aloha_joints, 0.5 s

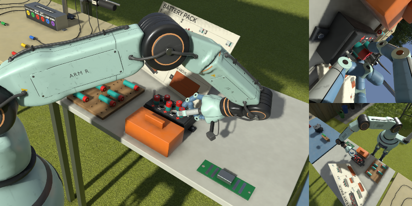R joints 38 62 62 43 96 -155, 471 -193 67, -5 84 -54, -17 53 83, 35, tips 0 28 100, 21 12 146, -21 11 146. Torso joints 271. Base. Camera -210 -535 662, 66 45 -60, 60 -80 6
[0.661, 1.084, 1.080, 0.752, 1.677, -2.707, 0.25, 0.000, 0.028, 0.100, 0.021, 0.012, 0.146, -0.021, 0.011, 0.146, 0.271, 0.000, 0.000, 0.000]

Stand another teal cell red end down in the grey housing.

[0.644, 1.026, 1.117, 0.732, 1.674, -2.676, 0.23, 0.000, 0.028, 0.102, 0.020, 0.011, 0.146, -0.020, 0.011, 0.146, 0.271, 0.000, 0.000, 0.000]
